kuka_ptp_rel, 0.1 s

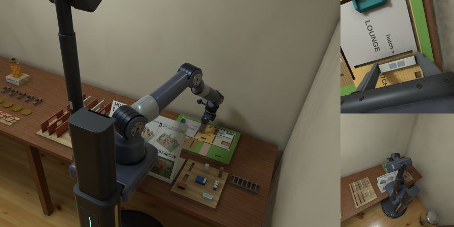R joints 21 77 48 13 60 -119, 623 -174 23, 0 21 -98, 100 2 0, 80. Torso joints 591. Base. Camera -732 -497 1062, 76 30 -57, 42 -90 8

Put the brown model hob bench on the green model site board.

PTP_REL {A1 0.01, A2 -0.33, A3 0.22, A4 -0.01, A5 0.11, A6 0.02}
